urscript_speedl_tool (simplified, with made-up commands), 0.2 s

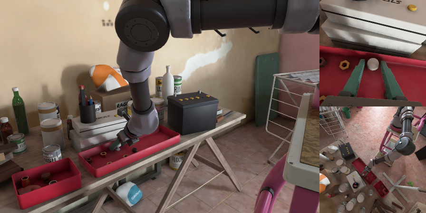R -170 480 872, -50 70 51, 71 -1 70, 40. Camera 502, 0 34 94, 100 0 0

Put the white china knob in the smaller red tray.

speedl(in_tool([0.000, 0.001, -0.009, 0.00, 0.00, 0.00]), a=5)
rq_move(128)
